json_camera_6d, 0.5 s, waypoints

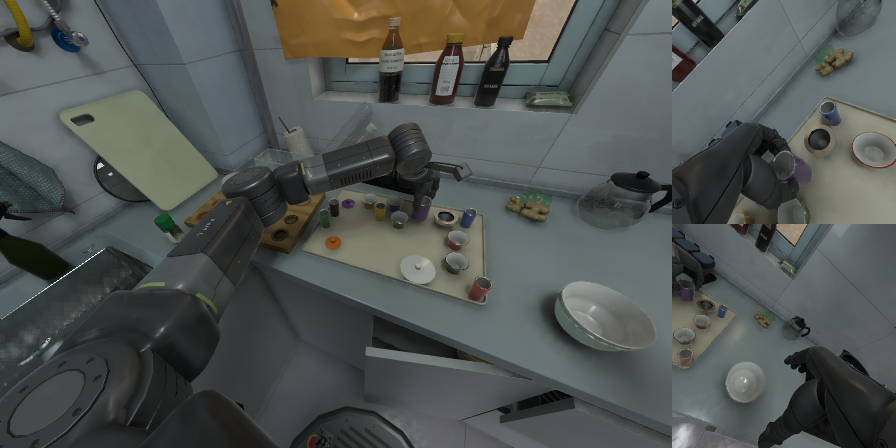R 428 62 200, 8 71 70, 52 -63 58, 96, tips 15 -12 123, 21 106 124, 4 106 125, -13 107 122, -28 104 102. L 232 -57 606, 8 71 70, -66 57 -50, 37, tips 15 -21 124, 24 -73 125, 6 -73 125, -10 -40 60, -21 -40 54. Base. Head 32 37. Camera 1274, -8 -71 -70
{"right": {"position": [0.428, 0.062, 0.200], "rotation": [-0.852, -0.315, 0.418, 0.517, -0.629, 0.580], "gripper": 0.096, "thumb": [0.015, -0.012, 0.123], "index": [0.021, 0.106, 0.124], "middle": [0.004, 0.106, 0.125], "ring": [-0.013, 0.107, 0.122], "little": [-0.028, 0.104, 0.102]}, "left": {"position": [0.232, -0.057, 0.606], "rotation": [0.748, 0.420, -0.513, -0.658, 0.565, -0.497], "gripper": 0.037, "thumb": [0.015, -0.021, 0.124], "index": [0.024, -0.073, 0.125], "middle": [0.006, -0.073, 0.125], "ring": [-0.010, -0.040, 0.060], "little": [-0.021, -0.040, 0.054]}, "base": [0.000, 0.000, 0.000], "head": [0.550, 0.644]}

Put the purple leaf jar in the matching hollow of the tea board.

{"right": {"position": [0.428, 0.062, 0.200], "rotation": [-0.852, -0.314, 0.418, 0.517, -0.630, 0.580], "gripper": 0.096, "thumb": [0.015, -0.012, 0.123], "index": [0.021, 0.106, 0.124], "middle": [0.004, 0.106, 0.125], "ring": [-0.013, 0.107, 0.122], "little": [-0.028, 0.104, 0.102]}, "left": {"position": [0.231, -0.069, 0.594], "rotation": [0.749, 0.421, -0.512, -0.658, 0.565, -0.498], "gripper": 0.022, "thumb": [0.015, -0.035, 0.121], "index": [0.023, -0.066, 0.124], "middle": [0.006, -0.067, 0.123], "ring": [-0.010, -0.041, 0.057], "little": [-0.021, -0.042, 0.050]}, "base": [0.000, 0.000, 0.000], "head": [0.549, 0.644]}
